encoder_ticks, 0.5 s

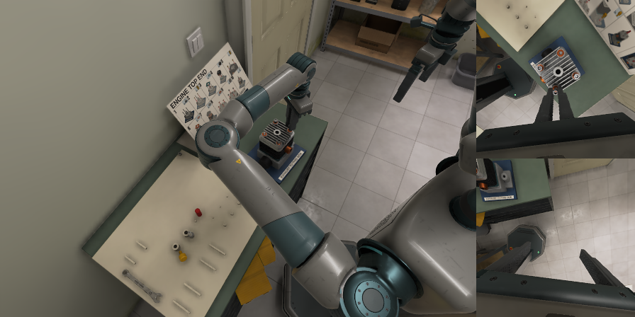R joints 159 -16 130 133 35 51 109, 354 -401 327, 0 0 -100, 0 -100 0, 128. L joints 99 7 -90 92 -82 90 161, 557 -75 206, 0 0 -100, 97 -25 0, 12. Torso joints 742. Base. Camera 168 412 988, 44 -27 -86, -62 -78 -6
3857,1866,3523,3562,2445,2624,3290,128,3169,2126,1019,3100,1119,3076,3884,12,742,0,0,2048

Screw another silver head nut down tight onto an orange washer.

3856,1866,3523,3562,2445,2624,3290,128,3158,2127,1011,3102,1108,3067,3884,0,742,0,0,2048
